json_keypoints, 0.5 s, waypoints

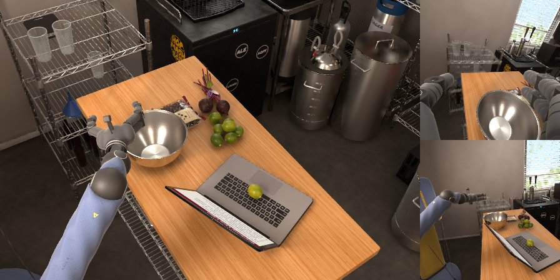R 594 362 347, -35 91 -22, 91 38 14, 117, tips 0 -73 177, 15 67 178, -15 67 178. Camera 1042 -564 1289, -11 68 -73, 98 18 3
{"arm": {"points": [635.6, 253.0, 373.2, 530.8, 336.0, 337.9, 656.2, 388.8, 356.9], "thumb": [0.0, -73.2, 176.7], "index": [15.2, 66.8, 178.1], "middle": [-15.2, 66.8, 178.1]}}

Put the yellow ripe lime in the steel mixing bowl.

{"arm": {"points": [714.8, 251.9, 351.3, 647.7, 357.5, 305.6, 762.8, 368.8, 309.3], "thumb": [0.0, -63.9, 177.7], "index": [15.2, 53.7, 178.0], "middle": [-15.2, 53.7, 178.0]}}
